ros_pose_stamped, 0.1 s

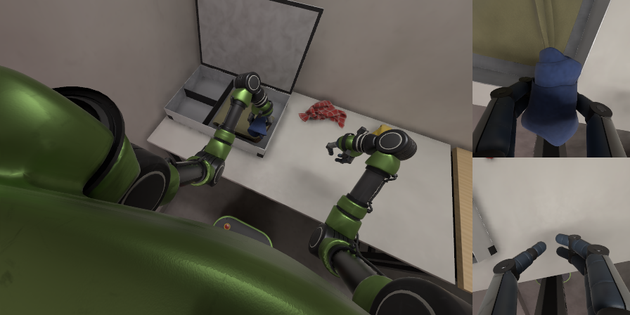R 557 -198 214, 18 0 -98, -17 -98 -3, 14, tips 0 -16 146, 12 15 146, -12 15 146. L 589 151 171, -1 0 -100, 14 -99 0, 22, tips 0 20 146, 12 -19 147, -12 -19 147. Base. Head 26 64. Camera 89 27 867, 39 19 -90, 44 -90 0
right_pose: {position: {x: 0.5566, y: -0.1980, z: 0.2137}, orientation: {x: -0.992, y: 0.088, z: -0.088, w: 0.007}}
right_gripper: {position: 0.0144}
right_thumb: {thumb_x: 0.0000, thumb_y: -0.0164, thumb_z: 0.1459}
right_index: {index_x: 0.0115, index_y: 0.0153, index_z: 0.1461}
right_middle: {middle_x: -0.0115, middle_y: 0.0150, middle_z: 0.1464}
left_pose: {position: {x: 0.5891, y: 0.1512, z: 0.1707}, orientation: {x: -0.998, y: -0.069, z: 0.003, w: 0.001}}
left_gripper: {position: 0.0223}
left_thumb: {thumb_x: 0.0000, thumb_y: 0.0202, thumb_z: 0.1460}
left_index: {index_x: 0.0115, index_y: -0.0191, index_z: 0.1465}
left_middle: {middle_x: -0.0115, middle_y: -0.0192, middle_z: 0.1470}
base: {forward: 0.0000, left: 0.0000, turn_left: 0.000}
head: {pan: 0.454, tilt: 1.124}

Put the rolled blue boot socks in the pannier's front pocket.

right_pose: {position: {x: 0.5570, y: -0.1980, z: 0.2135}, orientation: {x: -0.992, y: 0.088, z: -0.088, w: 0.007}}
right_gripper: {position: 0.0143}
right_thumb: {thumb_x: 0.0000, thumb_y: -0.0163, thumb_z: 0.1459}
right_index: {index_x: 0.0115, index_y: 0.0154, index_z: 0.1461}
right_middle: {middle_x: -0.0115, middle_y: 0.0151, middle_z: 0.1464}
left_pose: {position: {x: 0.5895, y: 0.1512, z: 0.1705}, orientation: {x: -0.998, y: -0.069, z: 0.003, w: 0.001}}
left_gripper: {position: 0.0190}
left_thumb: {thumb_x: 0.0000, thumb_y: 0.0189, thumb_z: 0.1457}
left_index: {index_x: 0.0115, index_y: -0.0172, index_z: 0.1459}
left_middle: {middle_x: -0.0115, middle_y: -0.0183, middle_z: 0.1470}
base: {forward: -0.0001, left: 0.0112, turn_left: 0.000}
